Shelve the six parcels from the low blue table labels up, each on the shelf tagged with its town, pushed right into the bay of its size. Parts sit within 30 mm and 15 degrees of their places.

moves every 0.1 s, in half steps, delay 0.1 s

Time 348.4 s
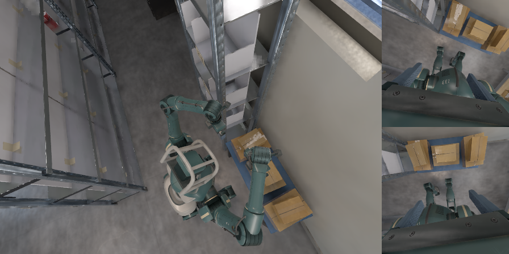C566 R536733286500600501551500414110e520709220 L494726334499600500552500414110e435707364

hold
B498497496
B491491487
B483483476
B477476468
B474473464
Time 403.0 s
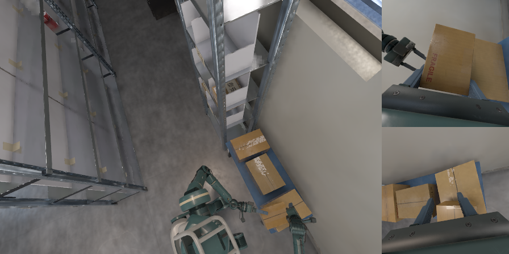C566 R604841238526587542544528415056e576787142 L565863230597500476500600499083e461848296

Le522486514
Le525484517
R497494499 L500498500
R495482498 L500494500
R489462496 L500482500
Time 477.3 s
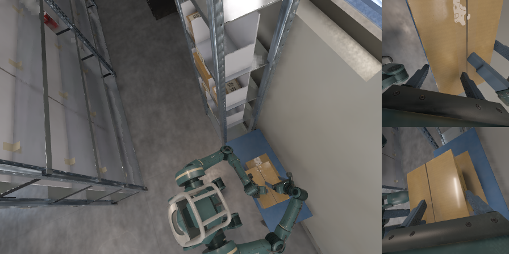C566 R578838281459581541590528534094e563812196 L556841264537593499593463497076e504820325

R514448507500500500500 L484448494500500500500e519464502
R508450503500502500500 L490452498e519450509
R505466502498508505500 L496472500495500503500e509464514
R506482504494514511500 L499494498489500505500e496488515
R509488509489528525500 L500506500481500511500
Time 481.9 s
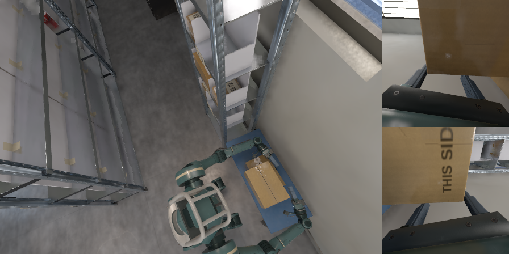C566 R604846271476498597483402494081e553832183 L590848304552498415514599506078e493835323

R474540516493500519500 L491542471491500519500
R473520523495500509500 L496522467496500511500
R477504526 L504504465
R484482523501500497500e500500491 L507482472501500497500e490508498
R484460527504500494500e500500487 L510460469503500492500
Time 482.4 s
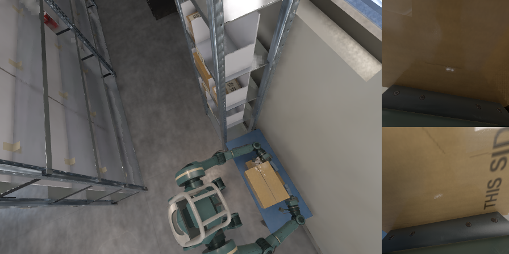C566 R599856275477501597497400500081e550835185 L589857297553500415500600500078e491839320

R486436526509500485500e501500482 L508438470506498484500
R484426523511500477500e497500479 L505426469509498476500
R480420518514502467500 L502422466514498467500
R476418515517504461500 L499420465515496462500
R473422513519504460500 L494422463516496458500
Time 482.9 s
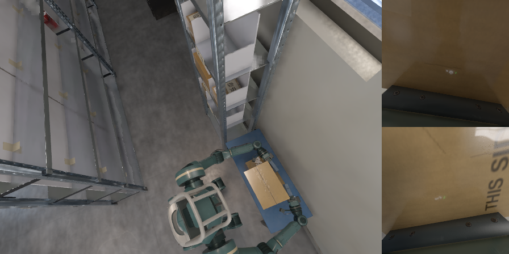C566 R597842275474498597480402493081e551834178 L588843296551498414517598508078e488840323

R468424512521504459500 L489426461516498458500
R465434510520504458500 L486434460515498456500
R460442510522504457500 L482444462515498456500
R458450509522506457500 L479452459516498453500
R453454508524506456500 L474456459516498453500
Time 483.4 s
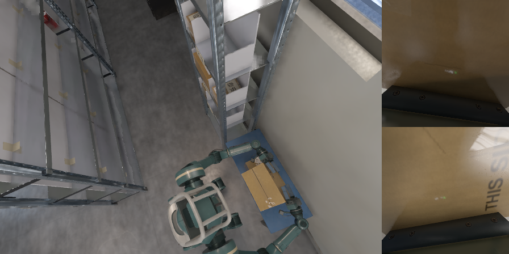C566 R591825271472493596444420477081e549835171 L582827292548492413554581522078e484842323

R451458507524504456500 L472458458516498453500
R448462506524504456500 L469462457513498452500
R444464504524504456500 L465468457513500452500
R442470503524504456500 L461472454513500452500
R439474502524502456500 L461474454513500452500
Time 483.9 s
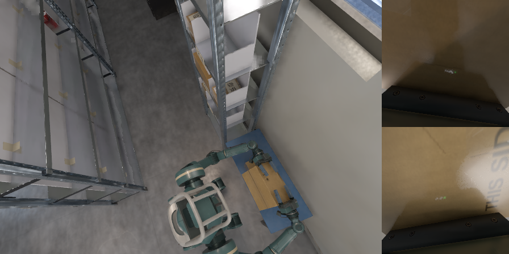C566 R581817267469489594416456467081e544839166 L573818288543488410582547533078e479846322

R439478502524502456500e472522493 L458480453513502452500
R437482503526502455500e471522494 L457486454512502450500
R436486501526502455500e466526498 L457488454512502450500
R435492502526500455500 L457492454512504450500
R435496502526500455500 L455496455512504450500
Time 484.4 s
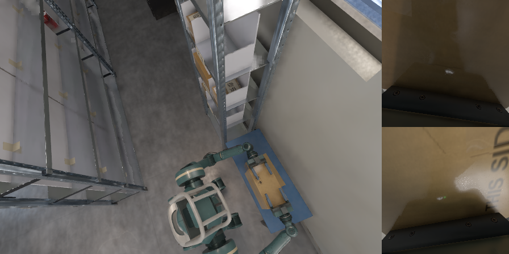C566 R568813262464488593407501464081e538843161 L560814283536488408593502536078e473850320

R435500502526500455500 L455502455510504449500
R436506501526498455500 L455508455511506448500
R437510503526498455500 L456512457511506448500
R437514503526498455500 L456514457511506448500
R438518500523498454500 L457520454510510449500
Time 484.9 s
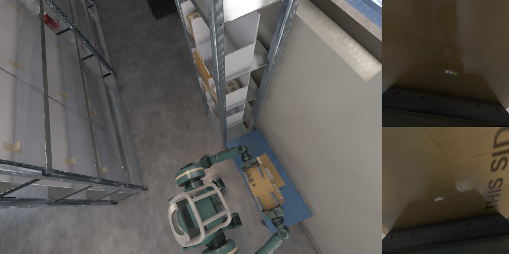C566 R556816257460490591417546468081e528848157 L548817278530489405585457531078e465854316

R437526496523500454500 L458526451510514449500
R435532493523504454500 L457532449510518449500
R431538490520506453500 L458538447510520449500
R434542491520508453500 L458542447510522449500
R438544494518508452500 L460544448508524450500
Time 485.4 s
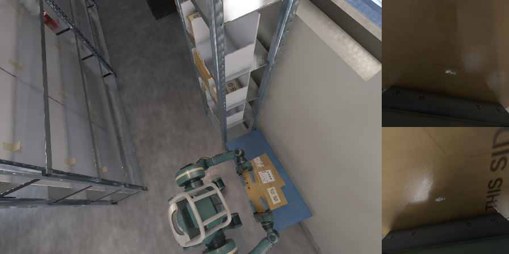C566 R543825251463494593443580482081e512852150 L536826272519493402560422517078e458857312

R443546496515506451500 L464548451508524450500
R446548497513504452500 L467550453505524449500
R452550500512504450500 L470550454505526449500
R457548502509506452500 L475548456504524452500e510502489
R465538505507502462500 L480538461504522461500e509498505
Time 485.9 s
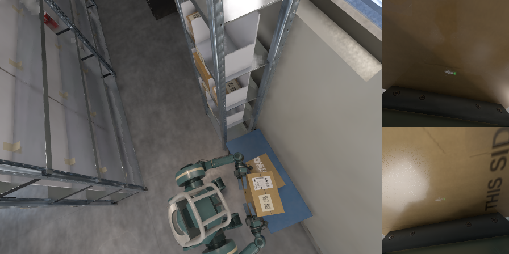C566 R531839245473499596481598496081e489852144 L528840266503498400523403503078e455859308

R474526510504498472500 L484528466502520471500e511498504
R483512516503494483500 L490514469501516482500e514500496
R487502519500492491500 Le512500492
L494496472500510496500
hold
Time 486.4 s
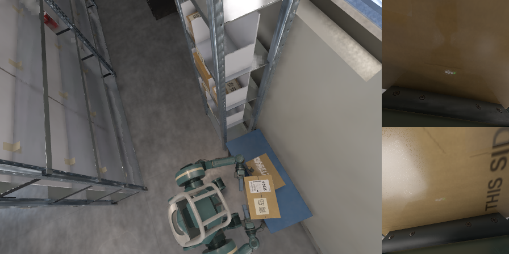C566 R528846243479501598501600500081e480851143 L526847264496500400502400500078e454858309

hold
hold
B499502500
B496506500
L495496474 B494510500
B492513500
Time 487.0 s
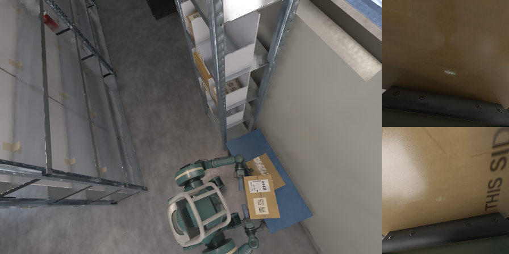C566 R527846244479501598501600499081e478851144 L525847265497500400503400500078e453858310

B490517500
B487521500
B485524499
B483526499
B482529500
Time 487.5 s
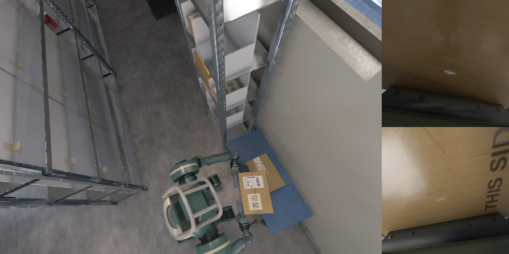C566 R517846250479501598501600499081e469851151 L515847271497500400502400500078e444858317

B480532500
B479534499
B478535499
B477536500
B477538500
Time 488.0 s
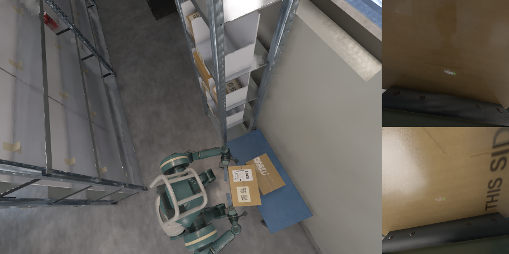C566 R501846262479501598501600499081e452851162 L499847283496500400502400500078e428858329

B476539499
B476539499
B476539500
B476538500
B477537499
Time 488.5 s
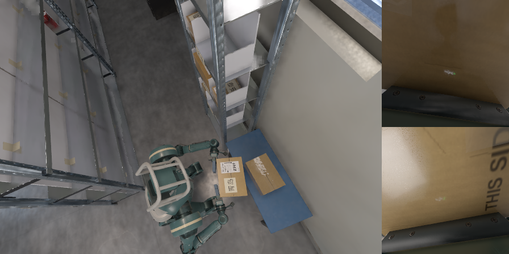C566 R481846276479501598501600499081e432851177 L479847297496500400502400500078e408858343

B477536499
B478535500
B479533500
B481531499
B483528499
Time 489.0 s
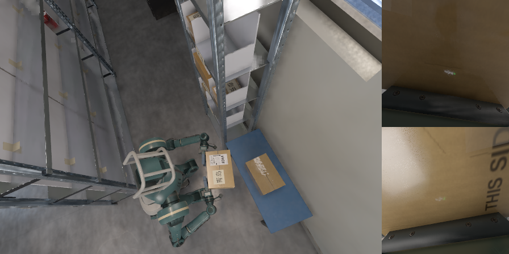C566 R462846289480501598501600499081e413851190 L460847310496500400502400500078e389858356

B485525500
B486522500
B488519500
B490515500
B493512500
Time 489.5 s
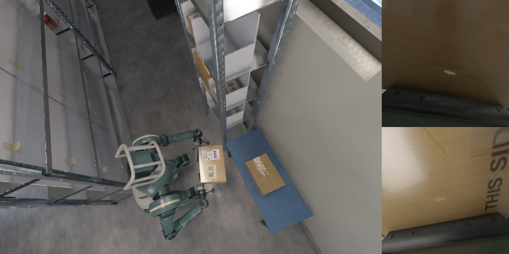C566 R449846298480501598501600499081e400851199 L448847319496500400502400500078e377858365

B495508500
B498504500
hold
B500502500
B500503500
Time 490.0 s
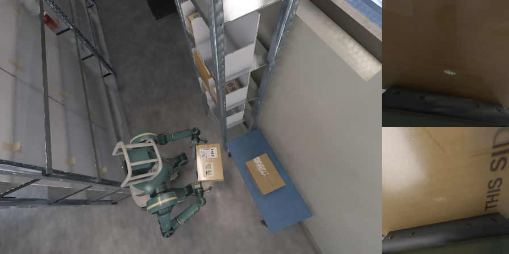C566 R446846300480501598501600499081e397851201 L444847322496500400502400500078e373858368

B500505500
B500506500
B500508499
B500509499
B500510500
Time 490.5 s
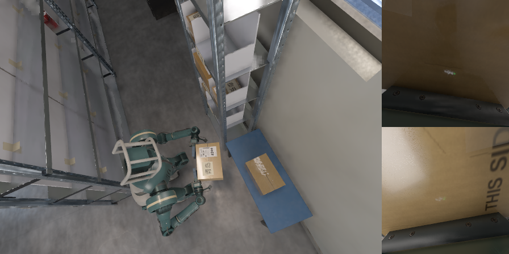C566 R445846303480501598501600499081e396851204 L443847324496500400502400500078e372858370

B500510500
B500510500
B500510500
B500510500
B500509500
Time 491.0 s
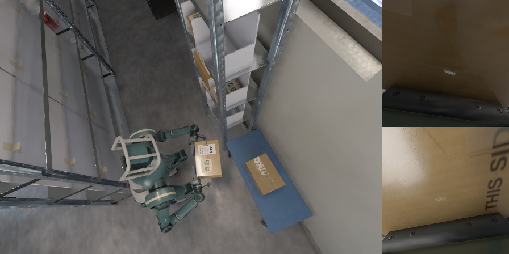C566 R443846308480501598501600499081e394851209 L441847329496500400502400500078e370858375

B500509500
B500508500
B500506500
B500504500
B500503500
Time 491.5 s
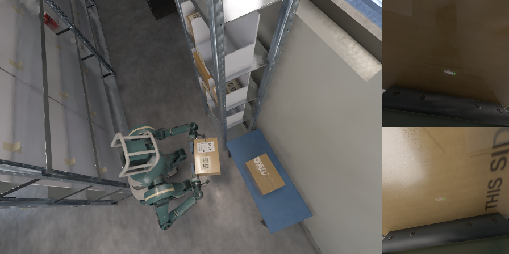C566 R441846312480501598501600499081e392851213 L439847333496500400502400500078e368858379

hold
B500501500
B500502500
B500504500
B500505500
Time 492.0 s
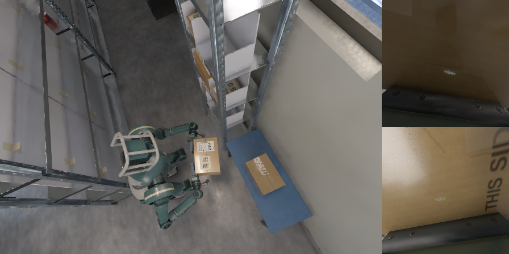C566 R441846313480501598501600499081e392851214 L439847334496500400503400500078e368858380

B500506500
B500508500
B500509500
B500509500
B500510500
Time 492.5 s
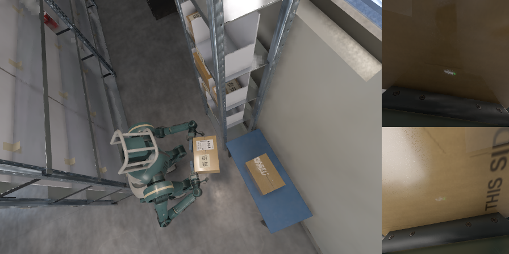C566 R439846316480501598501600499081e390851217 L438847338496500400502400500078e367858384

B500510499
B500510499
B500510500
B500510500
B500509500
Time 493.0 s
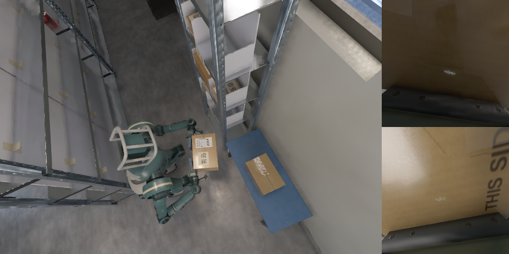C566 R437846321480501598501600499081e388851222 L436847342496500400503400500078e365858389

B500507500
B500506500
B500504500
B500503500
hold
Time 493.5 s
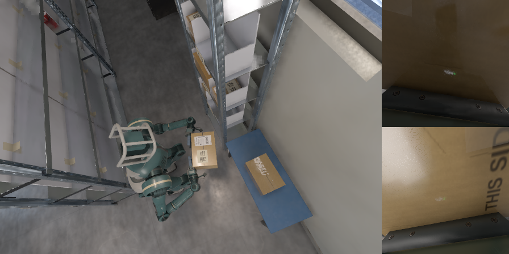C566 R436846325480501598501600499081e387851226 L434847346496500400502400500078e363858392

B500501500
B500502500
B500504500
B500505500
B500506500
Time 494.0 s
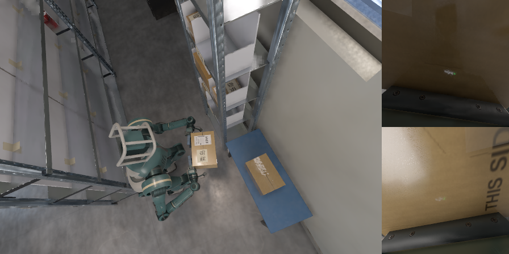C566 R436846326480501598501600499081e386851227 L434847347496500400502400500078e363858393

B500507500
B500509500
B500510500
B500510500
B500510500
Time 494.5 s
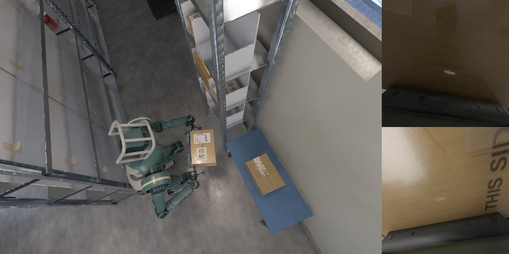C566 R434846330480501598501600499081e385851231 L432847351496500400502400500078e361858397

B500510500
B500510500
B500510500
B500509499
B500508499
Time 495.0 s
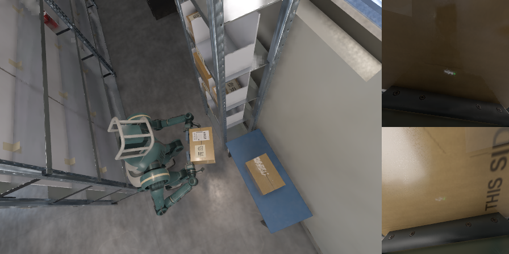C566 R432846335480501598501600499081e382851236 L430847356496500400503400500078e359858402

B500506500
B500505501
B500503500
B500502500
hold
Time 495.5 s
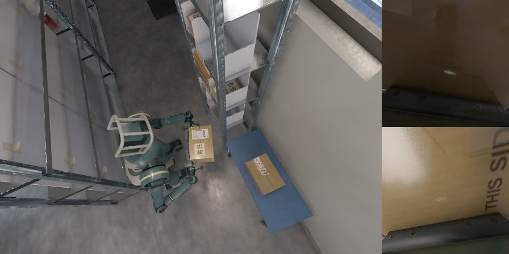C566 R431846338480501598501600499081e381851239 L429847359496500400502400500078e358858405

B500502500
B500504500
B500506500
B500508500
B500509500
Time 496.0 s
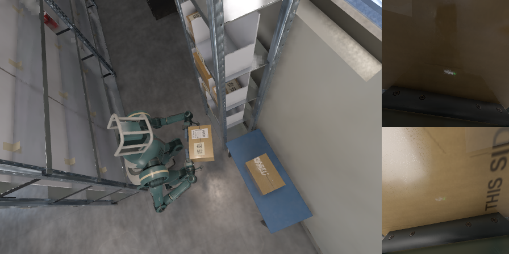C566 R430846339480501598501600499081e381851240 L428847360496500400502400500078e357858407

B500510500
B500510499
B500509499
B500508500
B500507500
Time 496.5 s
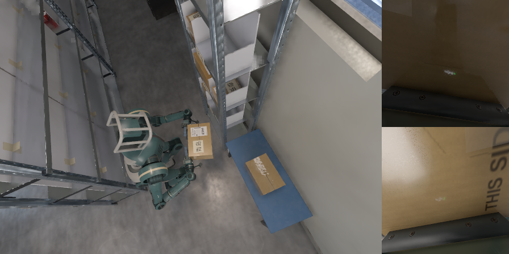C566 R428846344480501598501600499081e378851245 L426847365495500400502400500078e356858411

B500505500
hold
hold
hold
hold
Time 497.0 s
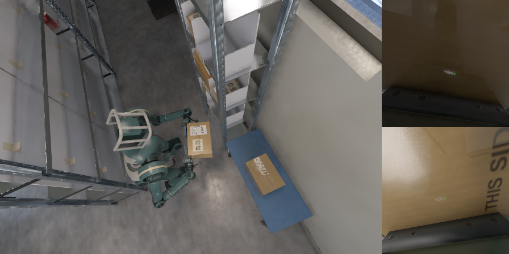C566 R427846346480501598501600499081e378851247 L426847367495500400503400500078e355858413

R491496537501488497500 L493496490500508496500
R492496559501482497500 L492496510500502496500
R494496591500476496500 L489498543500496496500
R494496620500470496500 L488498569500492496500
R495496637500468496500 L490500588498488496500e470480554
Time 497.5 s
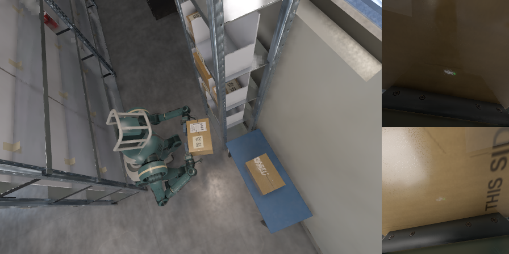C566 R428847354475500597501600500081e385854252 L425847375501500400502400500078e352857416

R494498644500466496500 L492500592498486496500e471476555
R492498640500466496500 L493498589501486497500
R492496629500468496500 L495498579501488497500
R488494603500476496500 L498498554500494496500
R485494573500482496500 L500498524500500496500
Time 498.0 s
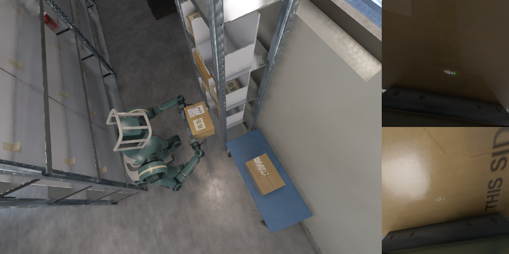C566 R431848384455501589501600500081e407860279 L423848405522500403503400500078e342852429

R483494545e532490540 L502496499
R482494528501488497500
hold
hold
hold
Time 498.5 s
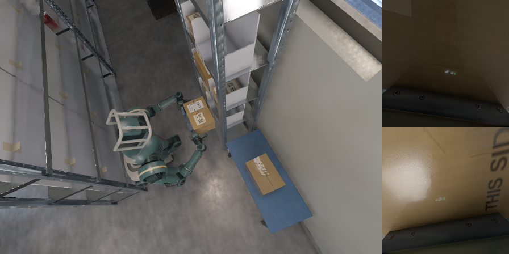C566 R432848392451501587501600499081e413858286 L423848412527500404503400501078e341850431

Re533490500
Re557480485
Re566474481
Re568470484
Re566466489
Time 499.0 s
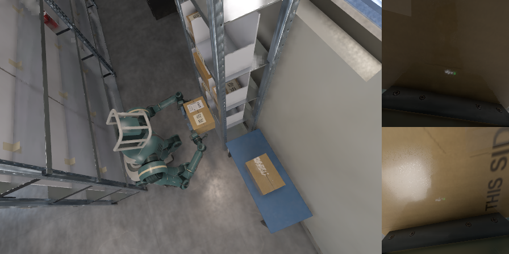C566 R432848392451501587500600499081e421855280 L423848412527500404503400501078e341850431

R480496518500490496500e563464497
R491496524e551472514 L512498479
R506498532e534482535 L527500487
R528498542e530486556 L552498498
R549498550e534480573 L575498505
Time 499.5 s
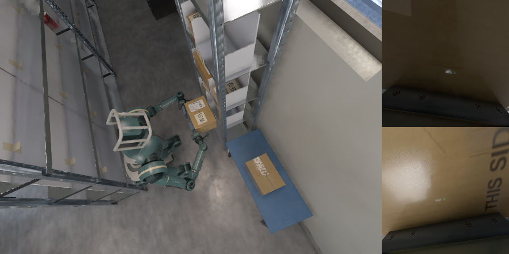C566 R436848394451501587500600499081e432849276 L426849414526500404503400501078e344850432

R565498554e539474584 L588500510
R570496556e539466590 L593498510
R567496555e538460592 L593498510
R562498553e535452594 L587500508
R545504545 L572506502
